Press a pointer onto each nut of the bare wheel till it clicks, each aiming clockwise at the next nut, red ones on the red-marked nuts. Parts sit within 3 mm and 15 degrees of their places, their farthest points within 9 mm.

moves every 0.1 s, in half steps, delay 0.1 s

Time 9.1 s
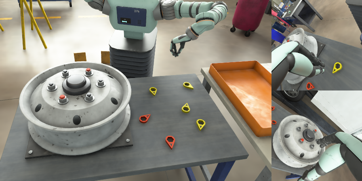C539 R462581527500600500483500401081t513490603i518589604m503590605e404564584 L558639495500600500599500487000t512467605i518460605m503459605e617603552

L506508510500490500500
L515524512500480500500t500501499i500495501m500495500
L527544515500472500500t500514501i502482503m499484502
L536558520500466500500t500525500i502470501m500476501
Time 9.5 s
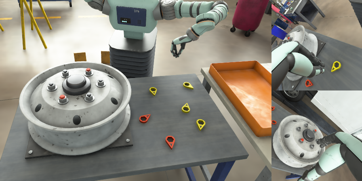C539 R462581527500600500483500401081t513490603i518589604m503590605e404564584 L559642496500600500600500494000t512467605i518459605m503459605e619603555

L542570523500464500500t500525500i500470500m500476500
L545576526500464500500i499481497m501485499
L545578526500464500500m501490499
L546580524500462500500t501502500i499498499
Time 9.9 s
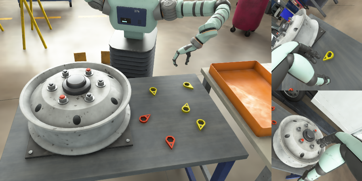C539 R462581527500600500483500401081t513490603i518589604m503590605e404564584 L568657500500600500598500521049t512492605i519429606m503432606e626604566

L546580524500462500500m500497500
L543578525500464500500
L538572522500464500500
L529562518498464500500
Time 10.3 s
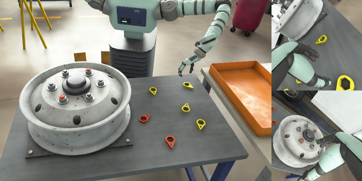C539 R462581527500600500483500401081t513490603i518589604m503590605e404564584 L579676505499600500588500547054t513494605i518427605m504427605e630603575

L518544511498470500500
L507526506500478500500
L501510502500486500500
hold
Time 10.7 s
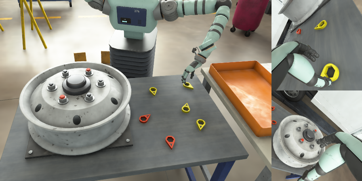C539 R462581527500600500483500401081t513490603i518589604m503590605e404564584 L583686507499600500575501566054t513494605i518427605m504427605e630604576

hold
hold
Lt500501500i500499500
Lt500504500i499495500m500510497
Lt500510500i497490500m500526485
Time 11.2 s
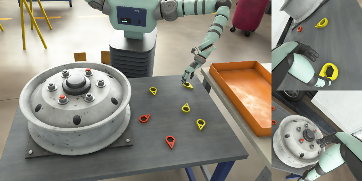C539 R462581527500600500483500401081t513490603i518589604m503590605e404564584 L583687507499600500574501568055t513495605i518426605m504428605e630604577

Lt500514499i496489500m501531469
Lt500512498i496490498m502524466
Lm501511476
hold
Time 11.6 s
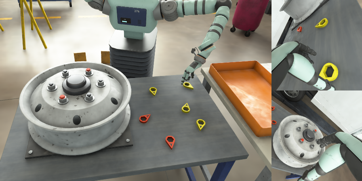C539 R462581527500600500483500401081t513490603i518589604m503590605e404564584 L583687507499600500574501568058t513509604i513413604m505462572e630604577

Lm500501494
Lm500500496
L499496504500500498500t500495501i500505501
L499498504494500490500t500488502i500513502
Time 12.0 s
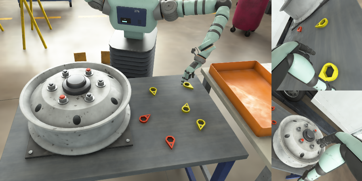C539 R462581527500600500483500401081t513490603i518589604m503590605e404564584 L583687508499600500574500568060t513510603i513412604m505463563e630604577

L497498505484500482500t500488502i500508502
L496498507478500480500t500493501i500507501m500500499
L496498507476502480500t500499500i500503500
L497502505476502480500t500498499
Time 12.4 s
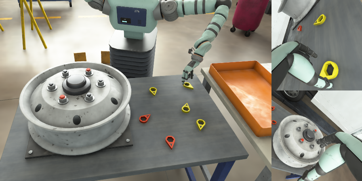C539 R462581527500600500483500401081t513490603i518589604m503590605e404564584 L583687508510599490573499568044t513499605i513422606m505463562e630603578

L497504505478500480500i500503499
L495502505478500480500t500497500i500503500m500500501
L497502505476500480500t500499500i500501500
L497502503476502480500t500493500i500506500m500500499
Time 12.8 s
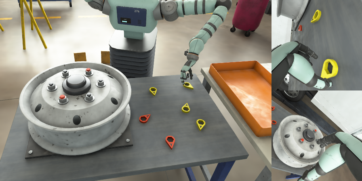C539 R462581527500600500483500401081t513490603i518589604m503590605e404564584 L583689508526592472574499567039t513497605i513426605m505463562e631603578

L497502505476502480500t500498500i500501500m501500500
L497504505477500478500t500497500i500504500
L497504505476500480500t500501500i500498500m500500501
L499504506476500480500
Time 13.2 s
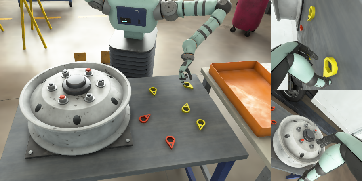C539 R462581527500600500483500401081t513490603i518589604m503590605e404564584 L583690508540581457574499567034t513493605i513430605m506463562e631606576

L499504506478500480500
L497502503485502486500
hold
hold
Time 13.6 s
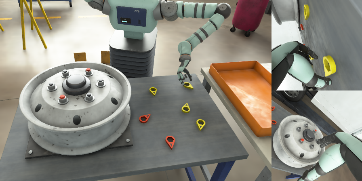C539 R462581527500600500483500401081t513490603i518589604m503590605e404564584 L583691509548569446575499566036t513494605i513428605m505463563e631611573

L500506502500498500500t500499500i500501500e493508486
L498516501t500495500i500505500
L498518501
L500514502t500496500i500505500
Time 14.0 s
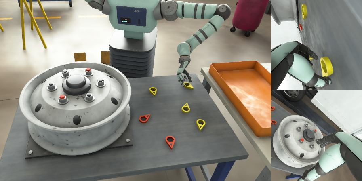C539 R462581527500600500483500401081t513490603i518589604m503590605e404564584 L583693509549569447574499567032t513492605i513430605m505463563e630612571

L500508502t500496500i500505500
Lt500496500i500505500
L500500502t500496500i500505500
Lt500498500i500503500m500500499
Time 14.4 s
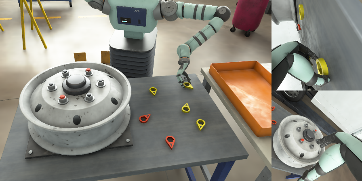C539 R462581527500600500483500401081t513490603i518589604m503590605e404564584 L583695508549569447574499567026t513488605i513435606m505463563e630614570

Lt501493499i501507499m500500498
L500498502t501489498i501511498m500500497
Lm500500497
Lt501488498i501512498m500500497
Lt501490499i501510499m500500497
Lt501494500i501506500
